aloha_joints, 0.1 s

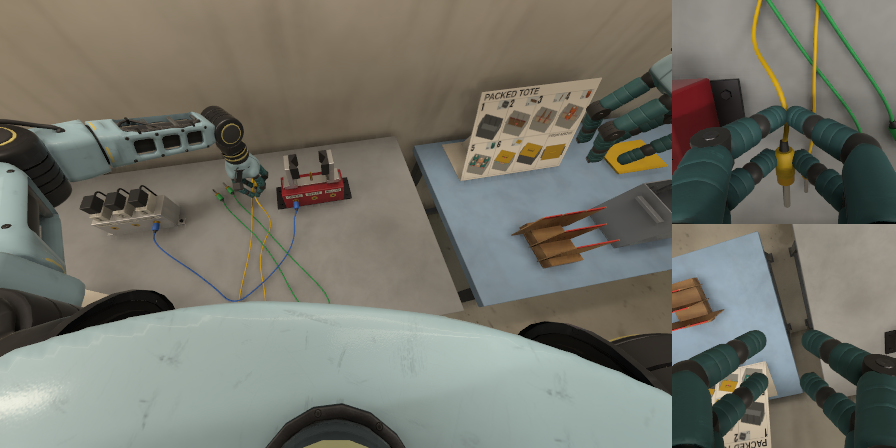R joints 144 78 -117 111 -70 110 125, 380 -361 1269, 0 0 -100, 0 100 0, 24, tips 19 -20 131, 19 20 131, -19 20 131, -19 -20 131. L joints 82 51 -108 88 88 -67 -42, 488 278 936, -4 -1 -100, -18 98 0, 0, tips 18 8 131, 19 -5 132, -19 -12 130, -19 13 130. Torso joints 830. Base. Camera 115 4 1508, 43 3 -90, 7 -100 0
[1.433, 0.888, -1.883, 1.533, 1.527, -1.176, -0.726, 0.00, 0.018, 0.008, 0.131, 0.019, -0.005, 0.132, -0.019, -0.012, 0.130, -0.019, 0.013, 0.130, 2.514, 1.356, -2.046, 1.944, -1.224, 1.920, 2.173, 0.22, 0.019, -0.020, 0.131, 0.019, 0.020, 0.131, -0.019, 0.020, 0.131, -0.019, -0.020, 0.131, 0.830, 0.000, 0.000, 0.000]

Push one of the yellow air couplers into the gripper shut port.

[1.457, 1.067, -1.933, 1.878, 1.422, -1.181, -0.546, 0.00, 0.018, -0.022, 0.110, 0.019, 0.037, 0.094, -0.019, 0.028, 0.100, -0.019, -0.026, 0.101, 2.513, 1.354, -2.047, 1.942, -1.225, 1.919, 2.172, 0.22, 0.019, -0.019, 0.130, 0.019, 0.021, 0.131, -0.019, 0.021, 0.131, -0.019, -0.020, 0.131, 0.830, 0.000, 0.000, 0.000]
